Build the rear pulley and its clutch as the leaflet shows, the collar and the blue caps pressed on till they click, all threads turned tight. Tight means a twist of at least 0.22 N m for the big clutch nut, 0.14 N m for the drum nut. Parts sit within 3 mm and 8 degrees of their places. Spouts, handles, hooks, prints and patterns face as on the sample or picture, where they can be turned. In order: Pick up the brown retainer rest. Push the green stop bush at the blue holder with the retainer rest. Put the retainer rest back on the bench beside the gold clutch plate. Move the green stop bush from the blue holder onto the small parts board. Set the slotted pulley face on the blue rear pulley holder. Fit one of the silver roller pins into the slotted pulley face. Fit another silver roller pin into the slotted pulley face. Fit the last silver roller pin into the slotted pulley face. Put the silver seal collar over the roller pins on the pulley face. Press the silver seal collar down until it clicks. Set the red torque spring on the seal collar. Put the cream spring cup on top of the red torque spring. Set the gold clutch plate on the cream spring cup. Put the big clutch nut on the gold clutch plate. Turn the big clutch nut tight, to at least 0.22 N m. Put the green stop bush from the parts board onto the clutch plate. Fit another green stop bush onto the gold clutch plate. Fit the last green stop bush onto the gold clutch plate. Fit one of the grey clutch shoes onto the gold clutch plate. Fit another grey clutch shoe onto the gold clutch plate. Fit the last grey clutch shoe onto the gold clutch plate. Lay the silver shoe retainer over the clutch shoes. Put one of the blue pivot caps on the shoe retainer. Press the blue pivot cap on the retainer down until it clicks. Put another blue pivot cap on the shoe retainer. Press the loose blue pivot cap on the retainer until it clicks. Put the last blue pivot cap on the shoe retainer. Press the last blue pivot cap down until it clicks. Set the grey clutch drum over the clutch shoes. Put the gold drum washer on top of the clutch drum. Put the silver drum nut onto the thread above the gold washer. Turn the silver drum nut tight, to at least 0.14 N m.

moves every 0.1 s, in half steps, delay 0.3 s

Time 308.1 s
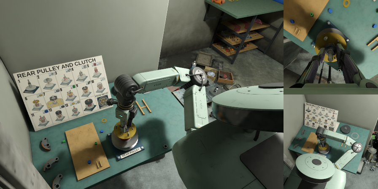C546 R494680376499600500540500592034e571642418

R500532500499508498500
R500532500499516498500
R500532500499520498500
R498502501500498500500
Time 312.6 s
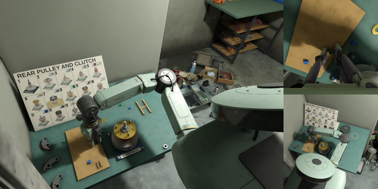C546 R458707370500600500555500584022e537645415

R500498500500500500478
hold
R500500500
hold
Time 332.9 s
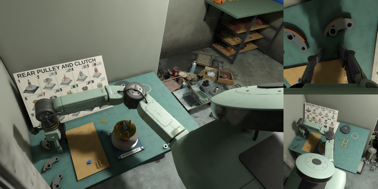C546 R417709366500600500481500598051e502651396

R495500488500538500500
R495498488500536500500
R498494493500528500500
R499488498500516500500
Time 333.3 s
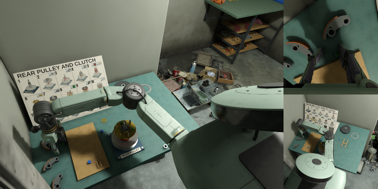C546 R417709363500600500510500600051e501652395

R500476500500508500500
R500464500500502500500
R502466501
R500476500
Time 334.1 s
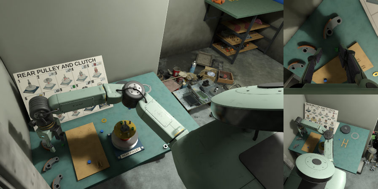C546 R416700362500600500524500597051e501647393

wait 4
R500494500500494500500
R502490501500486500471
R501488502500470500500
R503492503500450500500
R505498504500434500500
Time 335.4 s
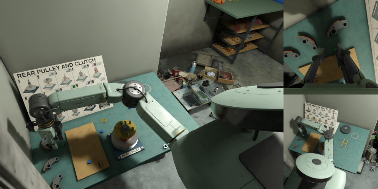C546 R417698363500600500480500598025e502648394

R507506504500418500500
R506506506500422500500
R505506504500432500500
R504504501500448500500
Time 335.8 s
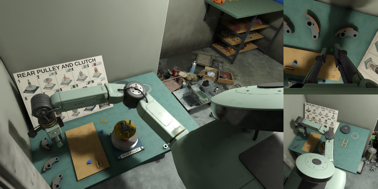C546 R419700364500600500426500567022e503650396

R501502502500466500500
R501502502500484500500
hold
R500500500
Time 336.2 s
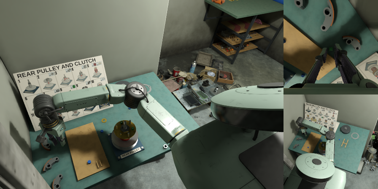C546 R420701365500600500404500527022e503651397

hold
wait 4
R500506500
R500514500500502500500
R500524500
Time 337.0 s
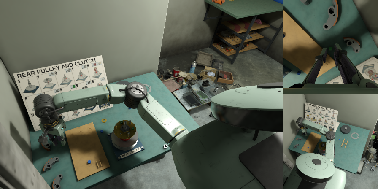C546 R420701365500600500403500523022e503652397

R500528500500502500500
R499528502
R499524502
R500516500
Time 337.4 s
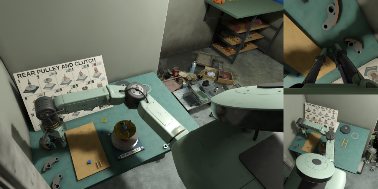C546 R420706365500600500403500524022e503654397

hold
R500502500
R500500500500500500487
hold
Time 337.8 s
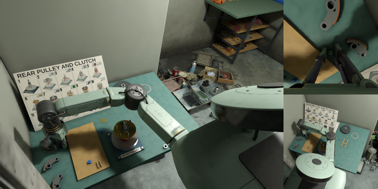C546 R420709365500600500403500524022e503655398

hold
hold
hold
hold
R500500500500500500496
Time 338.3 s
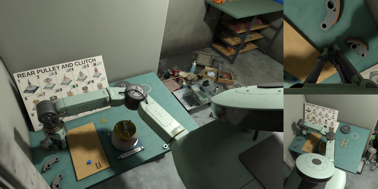C546 R420709365500600500403500525012e503655398

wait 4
R502494501500498500500
R504486499500494500500
R508478500500480500500
R513476500500462500500
R519482500500444500500
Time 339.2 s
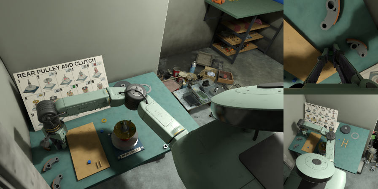C546 R420708365500600500403500523012e504655398

R523488501501434498500
R523496501499436498500
R521504500498446499500
R515508500500464500500
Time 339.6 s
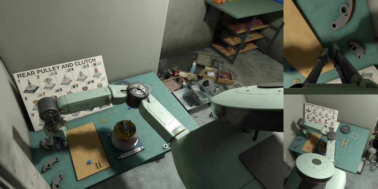C546 R423704365500600501400500490012e506653400

R506506500500480500500
R500504500
R500502500500498500500
hold
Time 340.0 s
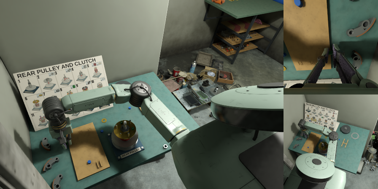C546 R427705365500600500410500457012e509655402

hold
hold
hold
hold
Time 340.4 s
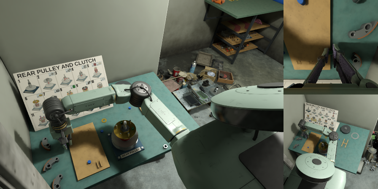C546 R427705365500600500411500455012e509655402

R498504499
R496510499
R496512499
R498508499
R500504500
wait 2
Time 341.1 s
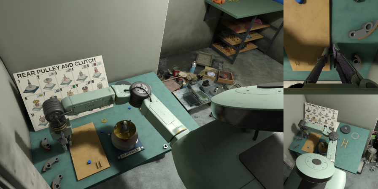C546 R426707365500600500411500455012e508656402

hold
R500500500500500500519
R500498500
hold
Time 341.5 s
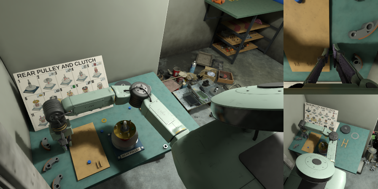C546 R426707365500600500411500455012e508656402

hold
hold
hold
hold
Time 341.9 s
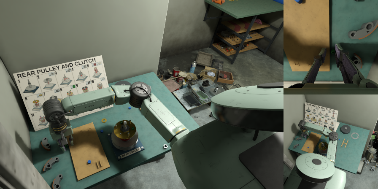C546 R426707365500600500411500455031e508656402

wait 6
R496498499
R494498498
R492500498
R492502498
R497504497
hold
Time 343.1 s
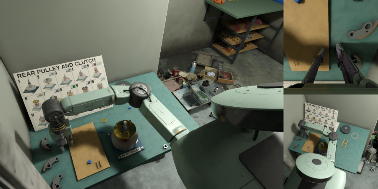C546 R426707365500600500411500455031e507656401

R500502500
R500500500500500500469
R500500500
hold
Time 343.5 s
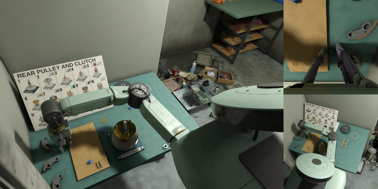C546 R425707364500600500411500455031e507656401

hold
hold
hold
hold
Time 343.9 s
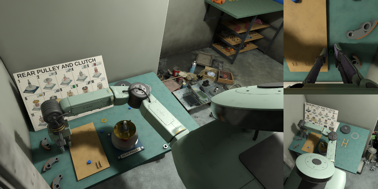C546 R425707364500600500411500455013e507656401

hold
hold
hold
R502492501
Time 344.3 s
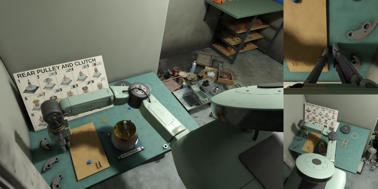C546 R425707364500600500411500455010e507656401

R508482500500502500500
R525468501500506500500
R544458501501510498500
R566454502499516498500
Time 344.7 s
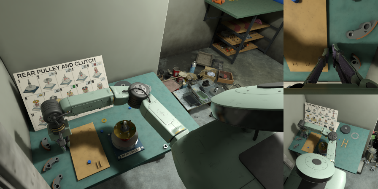C546 R425706364500600500411500455010e507655401

R562466502498516499500
R535482502
R508496500
R498502499501500498500
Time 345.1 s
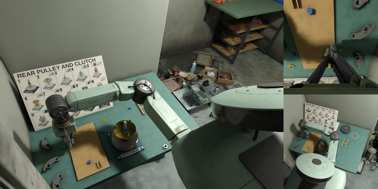C546 R436697365500600500407500463000e516650407

hold
hold
hold
hold
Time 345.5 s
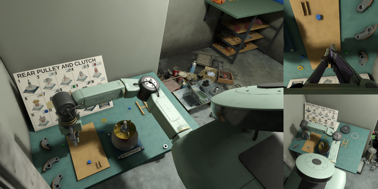C546 R438696365500600500406500465000e517650407

hold
R498494499
R494488500500500500522
R485486500500502500500
R475486499500504500500
R465488498500504500500
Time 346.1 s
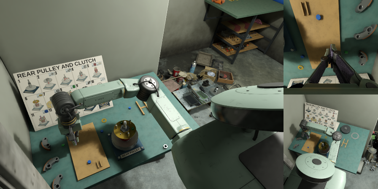C546 R438695365501600500406501465000e516649406

R459494498499504502500
R459496498499504502500
R465496498502506501500
R475498499502504501500
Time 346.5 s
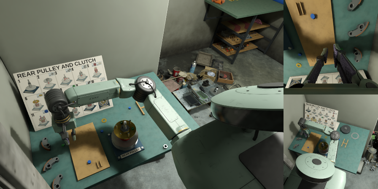C546 R431692364500600500405500468022e511648402

R484498499
hold
R498500499
hold
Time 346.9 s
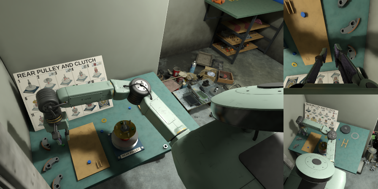C546 R425692364500600500404500471022e506648399

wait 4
R500492500500500500540
R500482500500500500540
R500468500500500500540
R500456500500500500540
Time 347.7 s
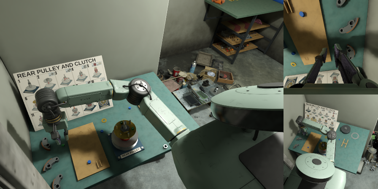C546 R425692364500600500404500470022e506647398

R500450500500500500540
R500452500500500500537
R500466500
R500478500
